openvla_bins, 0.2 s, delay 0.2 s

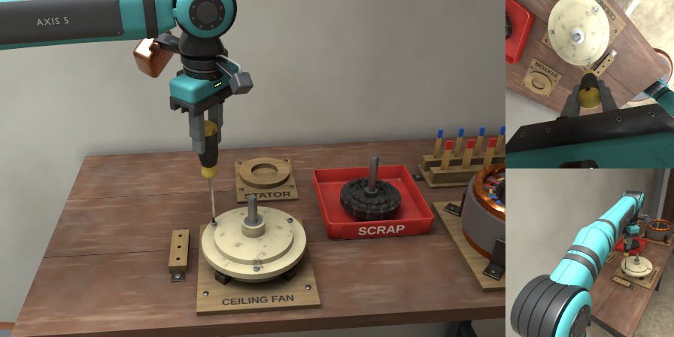R -75 -46 839, -3 82 57, -58 45 -68, 31. Camera 639, -3 -84 -53

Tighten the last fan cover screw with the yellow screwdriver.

128 128 128 130 199 173 50
